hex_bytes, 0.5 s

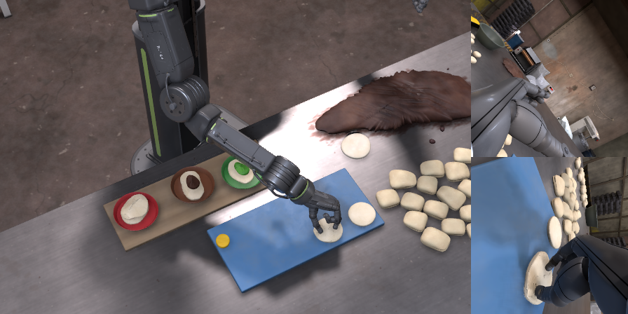R 207 1665 957, 16 84 -51, 96 0 29, 15, tips 12 21 104, 13 59 105, 5 37 62, -8 33 56, -18 33 50. L 371 1268 1345, -44 -10 -89, -89 -10 45, 81, tips 13 10 103, 18 -89 104, 3 -89 105, -11 -90 102, -24 -88 86. Camera 1693, -1 82 57, 100 1 0

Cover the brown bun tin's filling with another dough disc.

809803804800800800E5D7FC8357FE7FF7C07FE8008008008008008008008008008007FE7FD800800800000800800800800800800800800800800800800800800800
